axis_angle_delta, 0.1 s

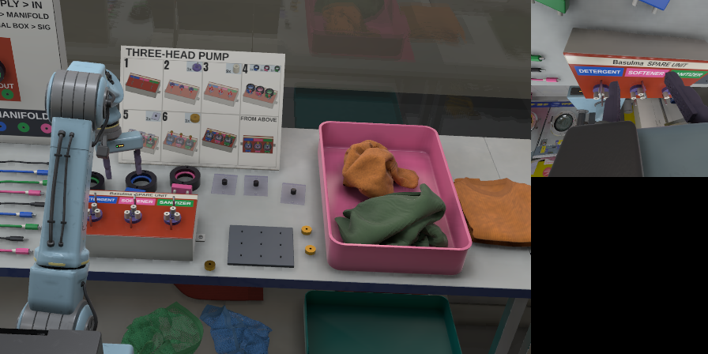R 540 -12 126, -26 -10 -96, 33 -94 0, 57. Camera -809 -322 1177, 79 -3 -61, 1 -100 5

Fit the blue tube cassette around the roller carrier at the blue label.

position: 5.4 -1.1 -4.6; rotation: 0.04 -0.19 -0.98 22.1; gripper: 6.1
